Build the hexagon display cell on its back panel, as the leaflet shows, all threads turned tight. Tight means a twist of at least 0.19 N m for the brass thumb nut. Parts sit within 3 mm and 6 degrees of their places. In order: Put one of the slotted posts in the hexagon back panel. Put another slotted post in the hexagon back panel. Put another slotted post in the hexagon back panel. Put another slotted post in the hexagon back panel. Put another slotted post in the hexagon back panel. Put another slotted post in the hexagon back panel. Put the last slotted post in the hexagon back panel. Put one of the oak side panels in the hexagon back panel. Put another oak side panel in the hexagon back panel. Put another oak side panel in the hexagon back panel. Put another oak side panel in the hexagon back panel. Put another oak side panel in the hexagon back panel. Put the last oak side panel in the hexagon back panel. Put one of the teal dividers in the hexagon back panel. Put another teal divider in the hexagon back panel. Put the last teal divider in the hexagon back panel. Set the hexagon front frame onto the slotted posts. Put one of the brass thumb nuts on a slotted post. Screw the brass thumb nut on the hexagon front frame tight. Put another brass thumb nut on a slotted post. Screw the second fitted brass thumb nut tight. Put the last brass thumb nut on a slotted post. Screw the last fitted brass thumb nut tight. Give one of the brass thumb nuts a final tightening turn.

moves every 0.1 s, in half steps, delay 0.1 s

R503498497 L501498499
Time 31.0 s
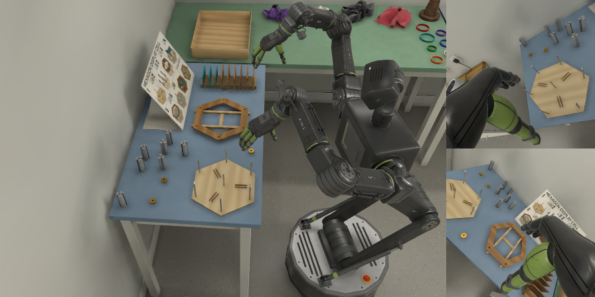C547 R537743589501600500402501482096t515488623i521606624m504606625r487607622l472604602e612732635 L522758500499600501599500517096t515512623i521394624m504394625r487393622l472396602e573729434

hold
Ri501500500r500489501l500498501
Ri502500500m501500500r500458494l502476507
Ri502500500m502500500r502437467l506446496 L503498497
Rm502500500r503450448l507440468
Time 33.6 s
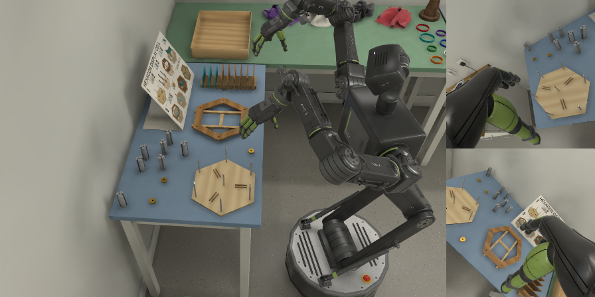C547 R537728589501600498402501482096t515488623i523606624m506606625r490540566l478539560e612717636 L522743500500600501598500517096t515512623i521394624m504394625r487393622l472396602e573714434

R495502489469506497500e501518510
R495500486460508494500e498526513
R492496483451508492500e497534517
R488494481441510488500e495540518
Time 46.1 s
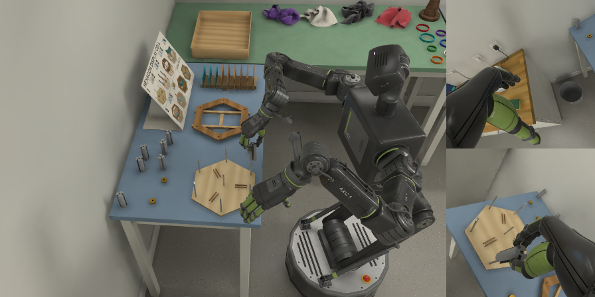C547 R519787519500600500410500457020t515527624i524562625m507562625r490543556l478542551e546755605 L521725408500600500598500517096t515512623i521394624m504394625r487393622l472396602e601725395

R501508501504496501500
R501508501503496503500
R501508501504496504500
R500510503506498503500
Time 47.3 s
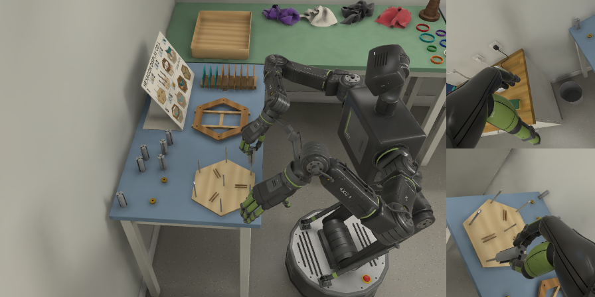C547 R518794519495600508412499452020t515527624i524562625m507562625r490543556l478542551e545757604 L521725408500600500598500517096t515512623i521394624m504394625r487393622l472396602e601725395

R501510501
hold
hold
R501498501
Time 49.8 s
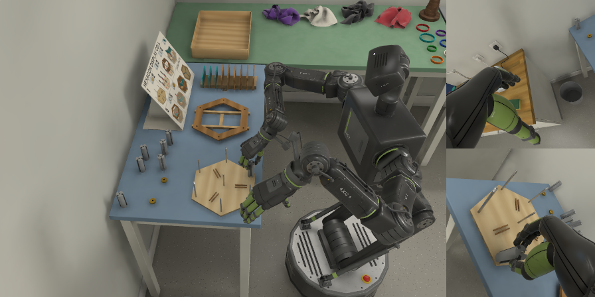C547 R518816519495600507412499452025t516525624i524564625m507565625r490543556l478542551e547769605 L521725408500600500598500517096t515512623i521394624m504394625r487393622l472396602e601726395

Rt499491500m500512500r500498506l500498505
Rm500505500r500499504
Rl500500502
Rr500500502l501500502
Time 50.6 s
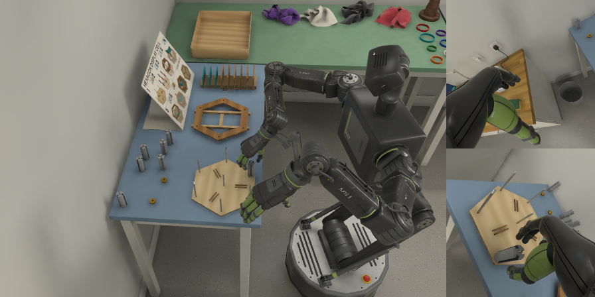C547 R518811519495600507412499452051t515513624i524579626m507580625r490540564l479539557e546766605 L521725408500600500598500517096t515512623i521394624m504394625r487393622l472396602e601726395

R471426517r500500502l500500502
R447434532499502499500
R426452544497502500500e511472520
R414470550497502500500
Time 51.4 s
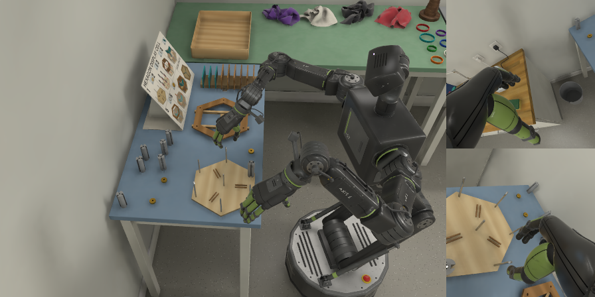C547 R492794533497600505411500455051t515513624i524579626m507580625r490540566l479539560e549759610 L521725408500600500598500517096t515512623i521394624m504394625r487393622l472396602e601726395

R412498550497502500500
R416502548497502500500
R424506543
R436508537499502501500
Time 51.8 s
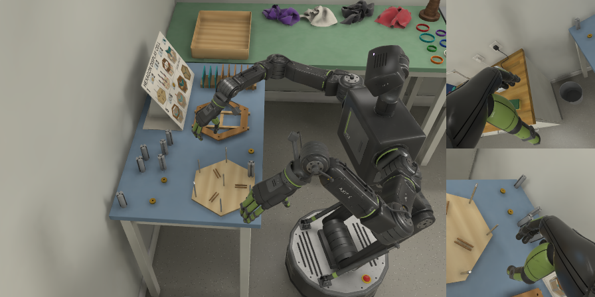C547 R472795544499600503410500457051t515513624i524579626m507580625r490540566l479539560e547760607 L521725408500600500598500517096t515512623i521394624m504394625r487393622l472396602e601726395

R451514528499502501500e486498477
R469520519500502500500
R484516510
R496506504
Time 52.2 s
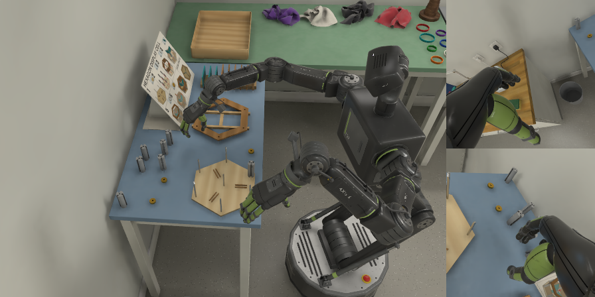C547 R460799550500600502409501458051t515513624i524579626m507580625r490540566l479539560e544760602 L521725408500600500598500517096t515512623i521394624m504394625r487393622l472396602e601726395

hold
hold
hold
B502498504
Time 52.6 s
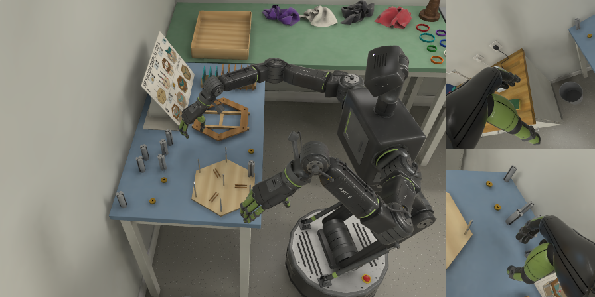C547 R459799550499600502409500458051t515513624i524579626m507580625r490540566l479539560e544761602 L521725408500600500598500517096t515512623i521394624m504394625r487393622l472396602e601726395

B509493515
B520486530
B530480545
R493506504499500499500 B537475557
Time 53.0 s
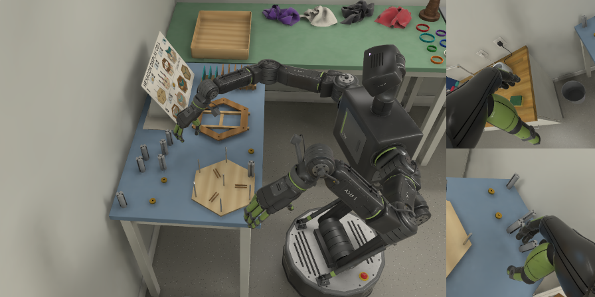C547 R452798542498600502412500452051t515513624i524579626m507580625r490540566l479539560e536761600 L523725404499600500597501524096t515512623i521394624m504394625r487393622l472396602e601726396

R494504503 B543472565
B546470569
B546470569
B543472566
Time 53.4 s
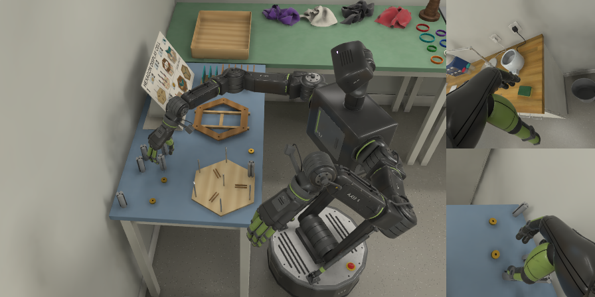C547 R428800513499600501423500436051t515513624i524579626m507580625r490540566l479539560e502761587 L524726392500600500591500542096t515512623i521394624m504394625r487393622l472396602e604726400

B538475558
B530480547
B521486532
B511492517
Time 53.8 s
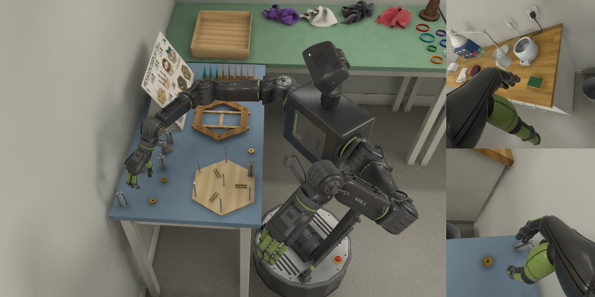C547 R414800486499600501435500424051t515513624i524579626m507580625r490540566l479539560e472761571 L528726383500600500583500557096t515512623i521394624m504394625r487393622l472396602e607726403

hold
hold
hold
hold
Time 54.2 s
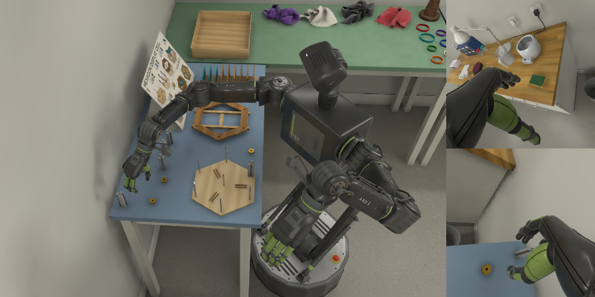C547 R414799484498600501436500423051t515513624i524579626m507580625r490540566l479539560e468761567 L531725382499600500581501558096t515512623i521394624m504394625r487393622l472396602e608726404

L493502498501500499500
hold
L503498503
hold
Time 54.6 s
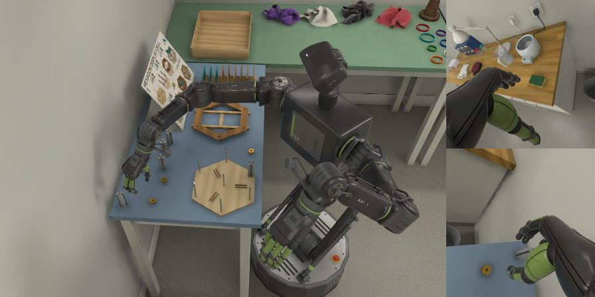C547 R413800483499600501436500423051t515513624i524579626m507580625r490540566l479539560e468761567 L529726381500600501582499558096t515512623i521394624m504394625r487393622l472396602e607726404

hold
R503496503
R504486510500506500500
R505476520500512500500
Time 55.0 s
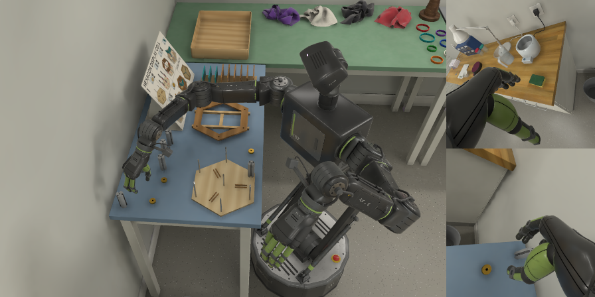C547 R413799484499600501436500424051t515513624i524579626m507580625r490540566l479539560e468761567 L530725382500600500581500558096t515512623i521394624m504394625r487393622l472396602e607726404

R509476533500520500500
R512482544499526499500
R513488551497532500500
R515492555500534500500
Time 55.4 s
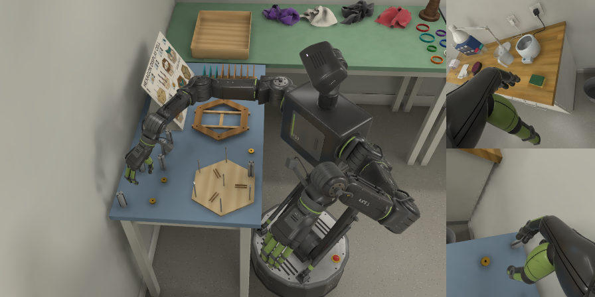C547 R415795493499600501421499438051t515513624i524579626m507580625r490540566l479539560e468759576 L530725382500600500582500558096t515512623i521394624m504394625r487393622l472396602e607726404

R515496555500536500500
R515498555499536499500
R516500557500536497500
R516498557501536499500
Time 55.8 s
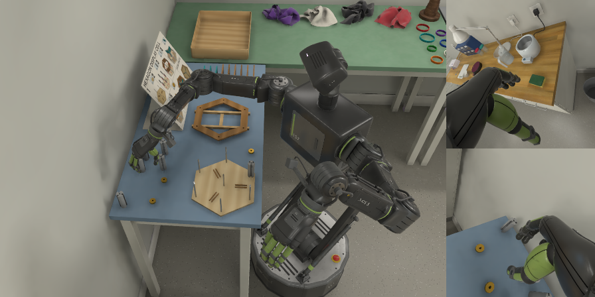C547 R418794503499600500409499458051t515513624i524579626m507580625r490540566l479539560e470759583 L530725382500600500582500558096t515512623i521394624m504394625r487393622l472396602e607726404

R516498557500536500500
R518498555499536499500e508494531
R515500555500536497500e511490526
R515498555501536499500e507496521
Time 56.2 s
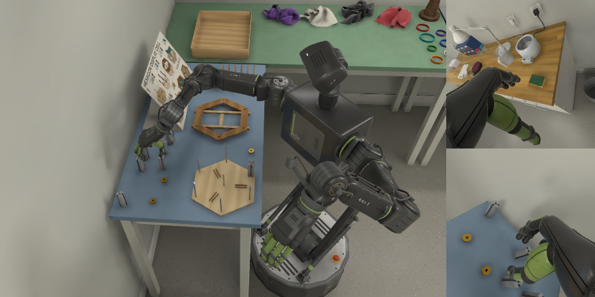C547 R421794515500600500401500485051t515513624i524579626m507580625r490540566l479539560e472758591 L530725382500600500582500558096t515512623i521394624m504394625r487393622l472396602e607726404

R516502557501534499500e510502524
R516508554500534500500
R513522548500532500500
R511534540500526500500
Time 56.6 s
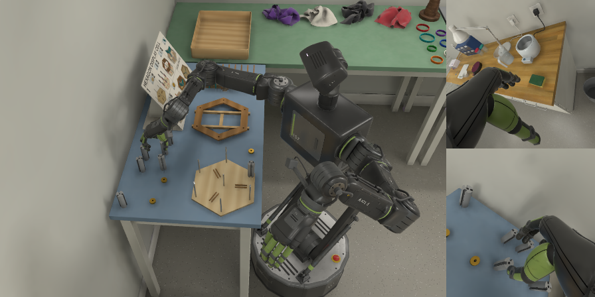C547 R424797528500600500401500514051t515513624i524579626m507580625r490540566l479539560e474758598 L530725382500600500582500558096t515512623i521394624m504394625r487393622l472396602e607726404

R507546524500514497500
R504550510
R503540503
R503526500501500501500
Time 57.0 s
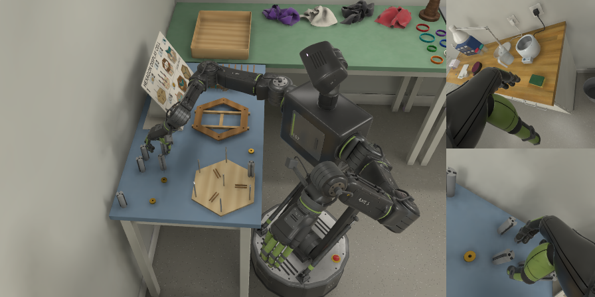C547 R425806532501600500402501521051t515513624i524579626m507580625r490540566l479539560e475761600 L530725382500600500582500558096t515512623i521394624m504394625r487393622l472396602e607726404

R503512500
hold
hold
hold
R500498500
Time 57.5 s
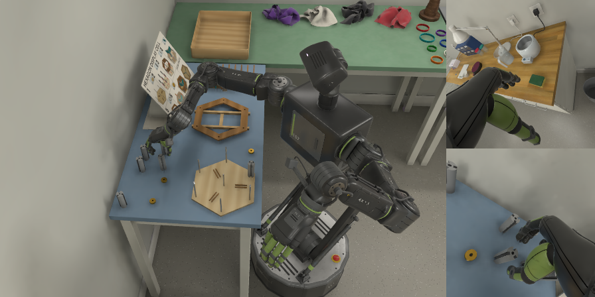C547 R425809532500600500402500521051t515513624i524579626m507580625r490540566l479539560e475762600 L530725382500600500582500558096t515512623i521394624m504394625r487393622l472396602e607726404

R500500500t500505500i500495500m500495500
R500512500499500499500
R499526501t500505500i500495500m500495500
R500532503t500504500i500494500m500495500
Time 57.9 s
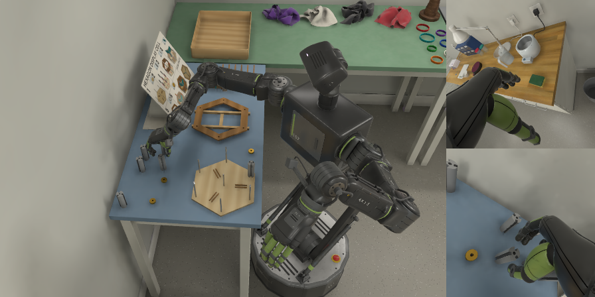C547 R425811531501600500402501521043t515517624i524575626m507576625r490540566l479539560e475763600 L530725382500600500582500558096t515512623i521394624m504394625r487393622l472396602e607726404

R501530501t500504500i500494500m500495500
R503524500t500504500i500494500m500495500
R503516500t500504500i500494500m500495500
Rt500504500i500494500m500495500
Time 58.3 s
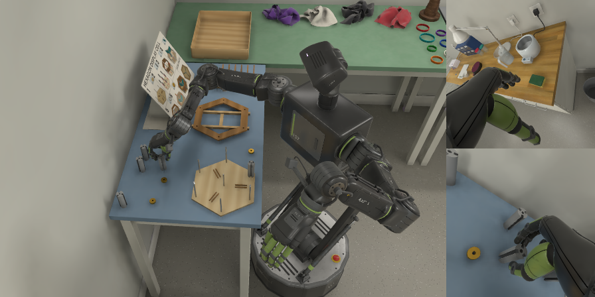C547 R425818532501600500402501521032t515522624i524568626m507570625r490540566l479539560e476765599 L530725382500600500582500558096t515512623i521394624m504394625r487393622l472396602e607726404

R501500501t500504500i500494500m500495500
Rt500505500i500494500m500495500
Rt500505500i500494500m500495500
Rt500503499i499498499m500498499
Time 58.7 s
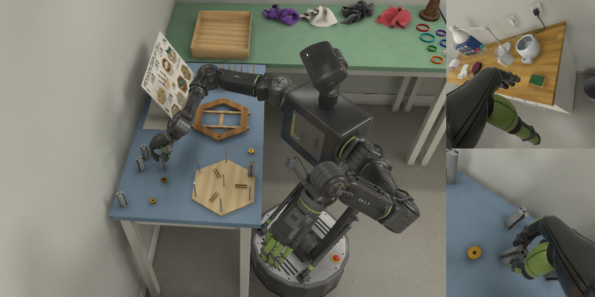C547 R425818532501600500402501521023t515525625i524562626m507564626r490540566l479539560e476766599 L530725382500600500582500558096t515512623i521394624m504394625r487393622l472396602e607726404

R501494501t501509498i499496498m499497498r500500498l500500498
R501478501t501515496i498494497m499495497r500500497l501500497
R503456500t501515496m499494498e499478501
R503434500t501515496i499492498m500493498r500500497l501501497
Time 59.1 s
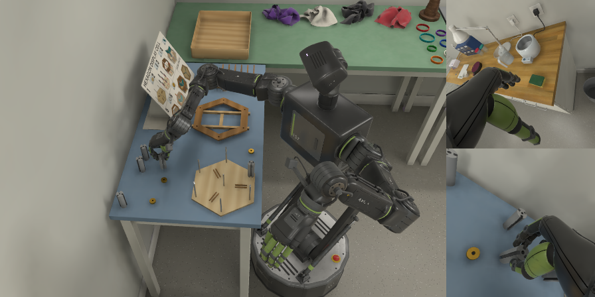C547 R425816532501600500402501521021t515526624i524561625m506564625r490540563l479539557e476765600 L530725382500600500582500558096t515512623i521394624m504394625r487393622l472396602e607726404

R503418500r500500497
R507404496500498500500l500500498
R514398489500494500500r500500497l500500498
R526402475500488500500
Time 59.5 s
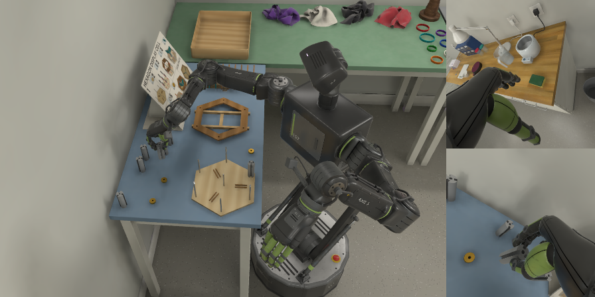C547 R425797531501600500402501520020t515527624i524561626m506564626r490540560l479540555e475759599 L530725382500600500582500558096t515512623i521394624m504394625r487393622l472396602e607726404

R540412461500482500500r500501497l500501498
R555430444500474500500
R565450435500468500500e489476469
R570470429500464500500m500492497r499501499l500501499e489482466
